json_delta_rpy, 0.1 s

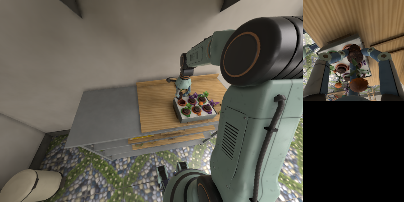R 474 -71 146, 1 -5 -100, 64 -77 4, 33, tips 0 -21 146, 25 16 146, -21 11 146. Base. Camera 48 198 668, 60 -10 -79, -16 -99 0

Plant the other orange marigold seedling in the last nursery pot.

{"arm": {"position": {"x": -5.0, "y": -6.0, "z": -0.2}, "rotation": {"roll": -0.2, "pitch": 0.0, "yaw": -2.4}, "grip": 0.13}}
